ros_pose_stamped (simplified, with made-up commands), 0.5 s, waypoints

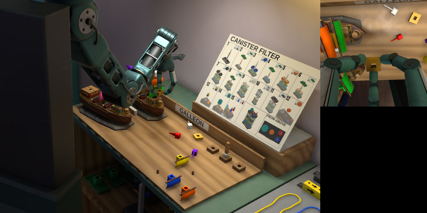R 579 -49 977, 1 0 -100, -88 -48 -1, 31, tips 0 -26 151, 20 12 151, -20 11 151. Base. Camera -795 -590 1705, 82 32 -48, 39 -92 6
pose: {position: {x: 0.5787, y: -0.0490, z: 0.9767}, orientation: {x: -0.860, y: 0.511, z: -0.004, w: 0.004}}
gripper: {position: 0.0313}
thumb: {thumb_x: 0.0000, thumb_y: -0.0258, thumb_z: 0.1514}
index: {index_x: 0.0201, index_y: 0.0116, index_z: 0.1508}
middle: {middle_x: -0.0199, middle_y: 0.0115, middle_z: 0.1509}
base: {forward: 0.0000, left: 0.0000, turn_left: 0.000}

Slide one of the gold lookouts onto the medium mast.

pose: {position: {x: 0.5413, y: 0.0836, z: 1.0408}, orientation: {x: -0.912, y: 0.410, z: 0.001, w: 0.004}}
gripper: {position: 0.0168}
thumb: {thumb_x: 0.0000, thumb_y: -0.0193, thumb_z: 0.1493}
index: {index_x: 0.0125, index_y: 0.0069, index_z: 0.1476}
middle: {middle_x: -0.0128, middle_y: 0.0074, middle_z: 0.1483}
base: {forward: -0.0003, left: 0.0000, turn_left: 0.000}
